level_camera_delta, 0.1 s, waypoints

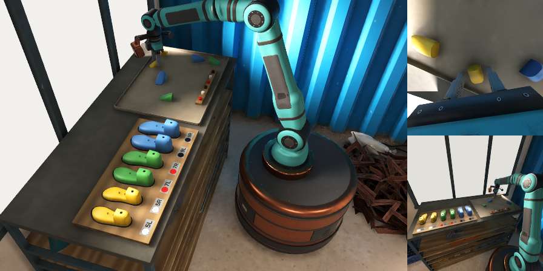R -233 995 1576, 0 100 -1, 46 -1 -89, 49. Camera 1025, 1 70 72, 100 -1 0

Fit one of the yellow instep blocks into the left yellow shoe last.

R500508500
